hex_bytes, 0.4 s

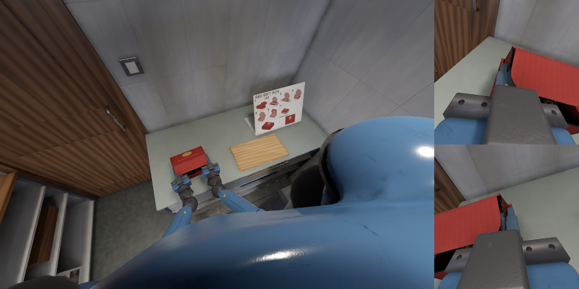R -70 780 407, -36 13 93, 93 10 35, 6. L -239 784 327, -48 13 87, 86 -9 50, 2. Base. Camera 897, 0 84 54, 100 0 0

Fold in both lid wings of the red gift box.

800800800800800800FFF7FC7F58007FF7EA7F9CE9800800800
